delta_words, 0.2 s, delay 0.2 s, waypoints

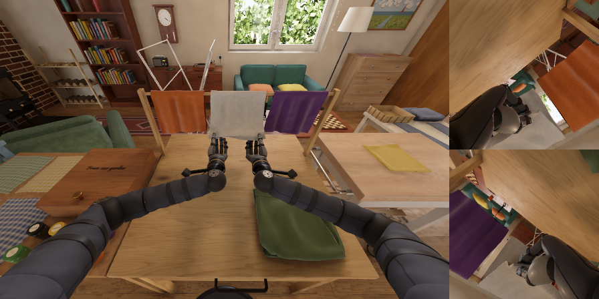R 146 387 517, 0 -52 85, 0 85 52, 0, tips 16 37 125, 21 49 125, 7 49 126, -12 47 121, -27 49 109. L -44 384 518, 1 -52 85, 0 -85 -52, 0, tips 16 -40 125, 21 -52 126, 6 -49 126, -12 -48 123, -28 -50 109. Base. Head 0 41. Camera 1438, 0 66 75, 100 0 0

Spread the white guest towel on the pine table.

R left 3 up 63 near 29 tipaway 1t504538480i497479489m498488494r500501500l500501500 L left 5 up 61 near 29 tipaway 1t505461479i498521490m498512493r500501499l500500500 B500500500
